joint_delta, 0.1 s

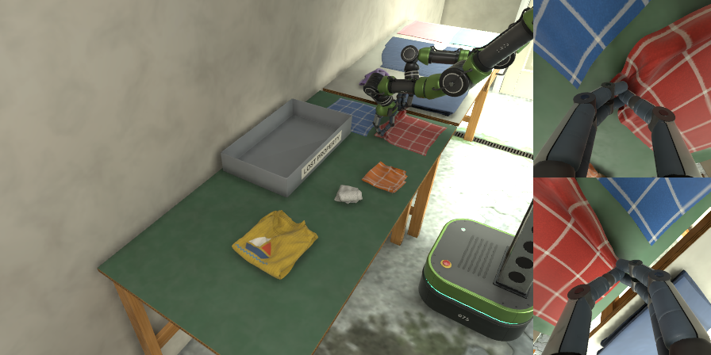R joints -9 20 67 29 -104 50, 559 -99 52, 16 0 -99, 75 -64 12, 0, tips 0 -5 145, 12 0 146, -12 3 147. L joints -10 29 45 29 -98 51, 569 89 17, 4 4 -100, -73 -68 -5, 0, tips 0 4 145, 12 -1 147, -12 -1 147. Torso joints 738. Base. Camera 31 1598 1004, 48 -61 -62, -80 -59 -4

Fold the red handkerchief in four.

Rt500512494i500490495m500488495 L498479542498490503500t500488494i500511495m500510495 B500500500
